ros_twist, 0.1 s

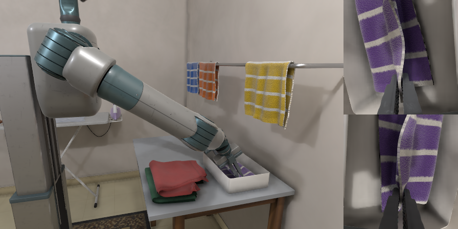R 764 -19 841, 53 0 -85, 85 0 53, 8. L 762 150 840, 52 0 -85, -85 0 -52, 8. Base. Camera 214 -854 1392, 23 94 -24, 97 -24 0

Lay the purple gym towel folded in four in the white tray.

right_twist: {linear: {x: -0.003, y: -0.002, z: -0.006}, angular: {x: 0.00, y: 0.00, z: 0.00}}
right_gripper: {position: 0.004}
left_twist: {linear: {x: -0.003, y: 0.003, z: -0.004}, angular: {x: 0.00, y: 0.00, z: 0.00}}
left_gripper: {position: 0.007}
cmd_vel: {linear: {x: 0.000, y: 0.000}, angular: {z: 0.00}}
